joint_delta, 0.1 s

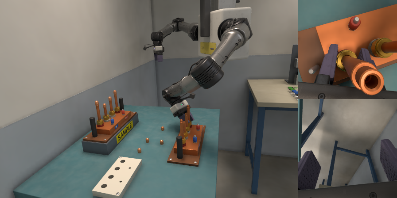R joints 5 103 -12 138 -87 76 -135, 309 -399 323, 0 0 -100, 0 -100 0, 94. L joints 64 40 -109 110 73 -102 23, 322 261 73, -36 53 -77, 83 56 0, 30. Torso joints 500. Base. Camera 675 1198 519, -16 -94 -30, -98 19 -8

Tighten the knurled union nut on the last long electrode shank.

R500499501500500500500500 L540468397578342488348490 B500500500
